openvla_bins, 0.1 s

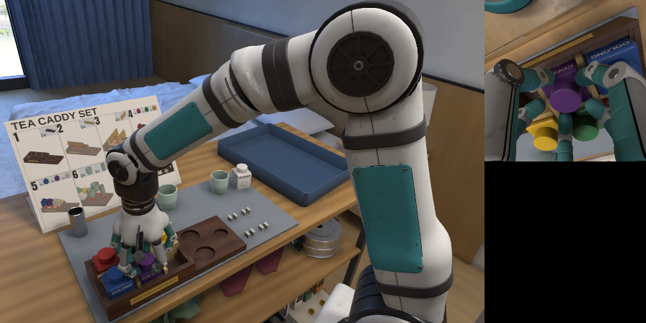R -206 208 708, -8 84 54, -75 -41 52, 49, tips 0 -33 147, 31 -10 147, 19 26 146, -19 26 146, -31 -10 146. Camera 651, 8 -86 -51

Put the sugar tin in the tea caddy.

128 126 127 128 128 128 79 128 128 128 128 128 128 128 128 128 128 128 128 128 128 128
